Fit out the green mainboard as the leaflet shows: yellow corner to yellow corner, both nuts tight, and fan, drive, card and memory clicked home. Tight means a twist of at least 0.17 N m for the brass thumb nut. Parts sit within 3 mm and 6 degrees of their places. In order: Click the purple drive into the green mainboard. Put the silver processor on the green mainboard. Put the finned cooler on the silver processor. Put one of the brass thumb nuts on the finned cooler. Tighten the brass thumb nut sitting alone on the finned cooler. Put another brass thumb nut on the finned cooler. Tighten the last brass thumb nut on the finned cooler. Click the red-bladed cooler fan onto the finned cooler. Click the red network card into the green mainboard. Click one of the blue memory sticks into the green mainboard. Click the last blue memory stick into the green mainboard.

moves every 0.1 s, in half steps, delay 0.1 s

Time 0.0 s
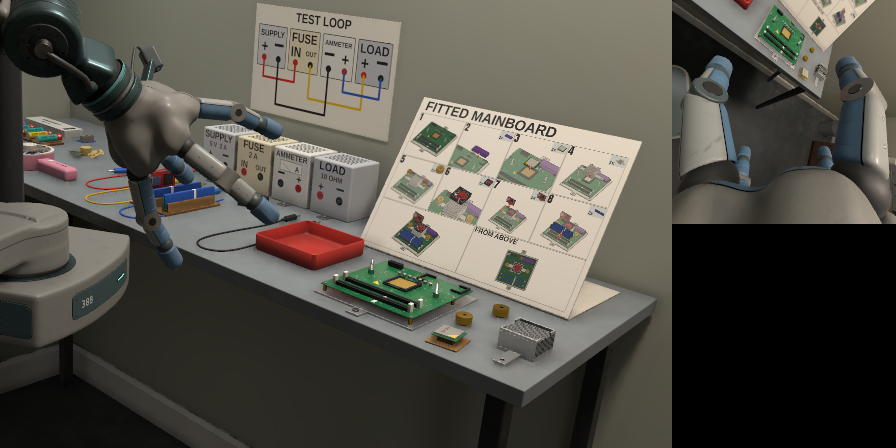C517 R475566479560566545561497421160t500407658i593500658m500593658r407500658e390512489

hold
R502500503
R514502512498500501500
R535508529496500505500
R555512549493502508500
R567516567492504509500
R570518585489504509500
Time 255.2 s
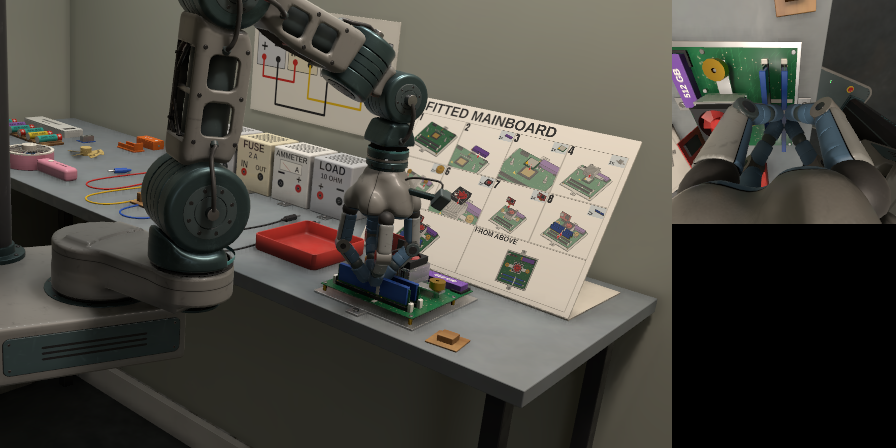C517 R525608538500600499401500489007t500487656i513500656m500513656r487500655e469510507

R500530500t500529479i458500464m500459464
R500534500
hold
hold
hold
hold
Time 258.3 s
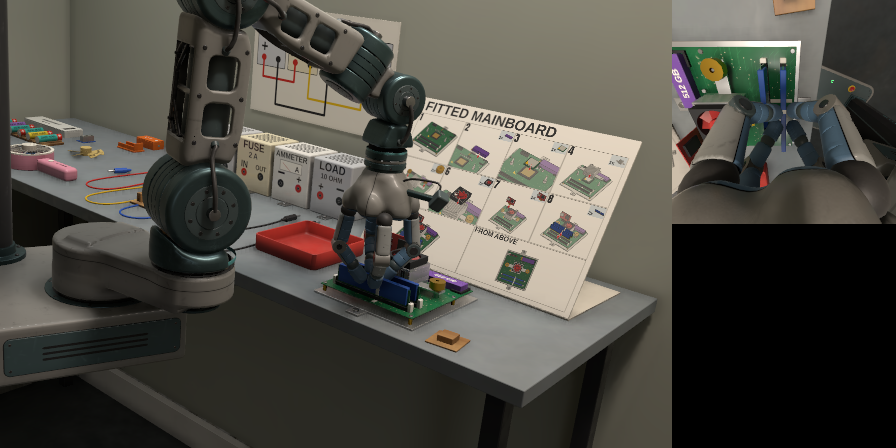C517 R524608538501600499400501491014t500484655i518500656m500518656r485500654e468510507

R468492527
R467488533
R473488533
R486486521t500501500r499500501
R494484512t500501499r499500500
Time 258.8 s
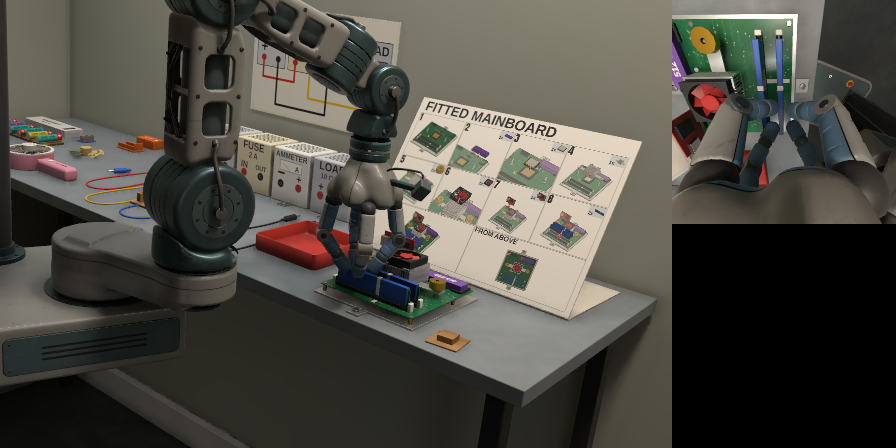C517 R518605543500600498401499490021t500478658i518500656m500518656r477500657e465510506

R498490507t500502499r501500500
R502498499i501500501m500501501r503500499
R502500499i502500501m500502501
R500500500i503500501m500503501r501500500
R500484500t500487501i514500501m500515501r488500501
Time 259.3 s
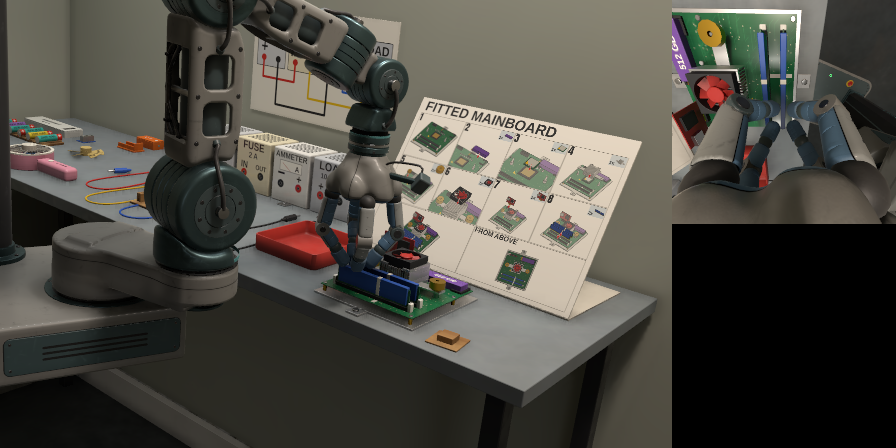C517 R518604544499600499401499489021t500479657i519500657m500519657r479500657e464510506

R500456500t500476501i525500501m500525501r477500501e491500484
R500436503503508498500t500478500r478500500
R499428506507524492500m500515500
R497432510510536487500
R496442511512542486500
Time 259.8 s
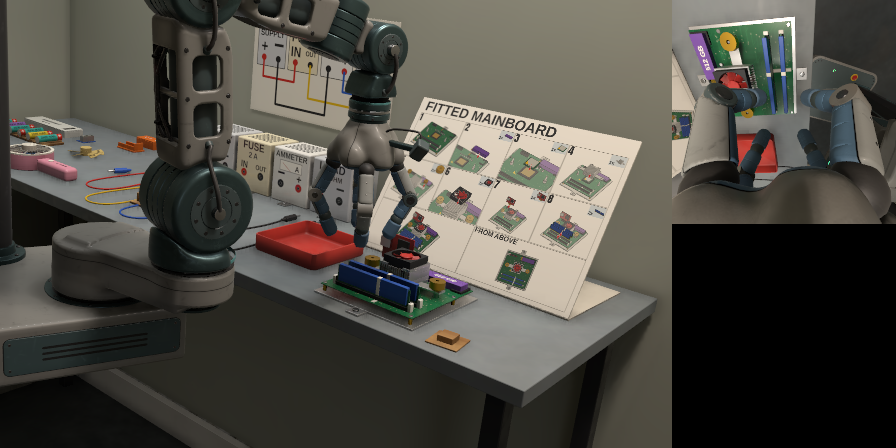C517 R518588545505600503400505504068t500456657i544500658m500544658r456500657e458511500

R497450510515544486500r499500500
R500456513516546488500
R498458514519544488500
R497460515519544488500
R497458515520544490500
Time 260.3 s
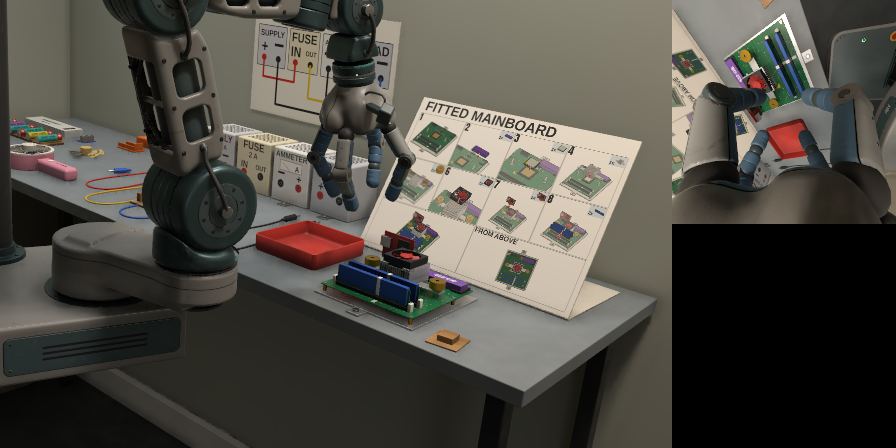C517 R518576548520597513412513545070t500456657i544500658m500544658r456500657e450514493

R496456518523542490500
R496452518524540492500
R497448520522538493500
R498456517516530495500
R499478508
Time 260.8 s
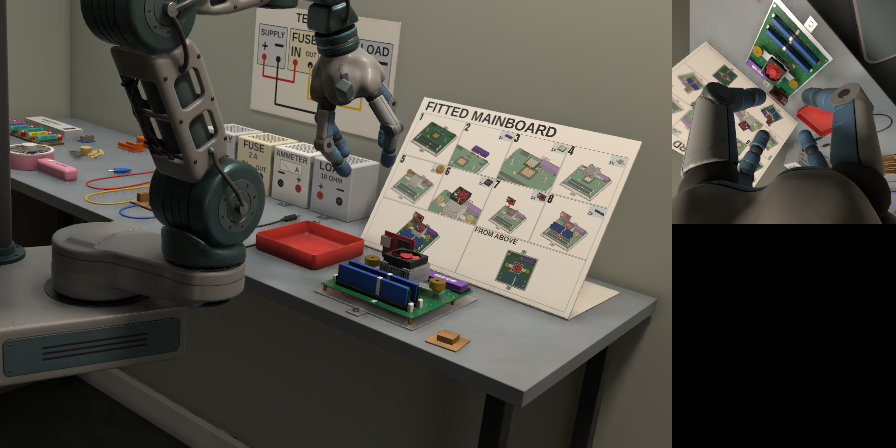C517 R517563553533592522434506575070t500456657i544500658m500544658r456500657e450518486

hold
hold
hold
hold
hold
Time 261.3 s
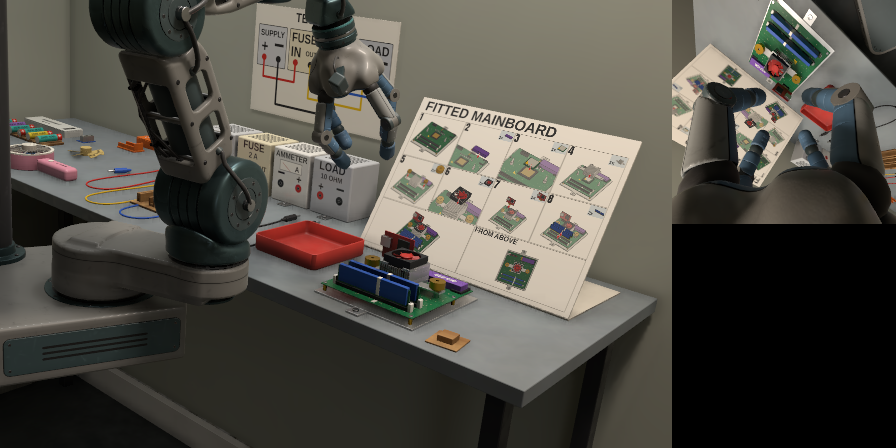C517 R517563553534592522435506576070t500456657i544500658m500544658r456500657e451518486

hold
hold
hold
hold
hold
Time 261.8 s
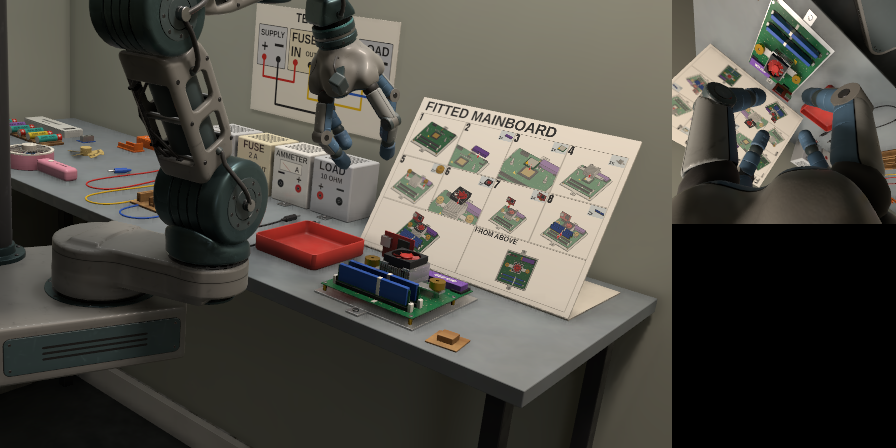C517 R517563553534592522435506575070t500456657i544500658m500544658r456500657e451518486

done
